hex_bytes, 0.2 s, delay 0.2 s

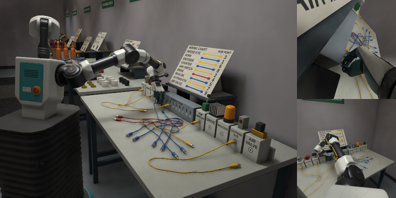R 89 470 1488, -2 100 -1, 39 0 -92, 9, tips 13 32 125, 23 55 125, 5 57 125, -10 43 56, -22 42 51. Base. Camera 522, 1 29 96, 100 -3 0

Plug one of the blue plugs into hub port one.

800800800800800800FFF800800800800800800800800800800800800800800800800800800
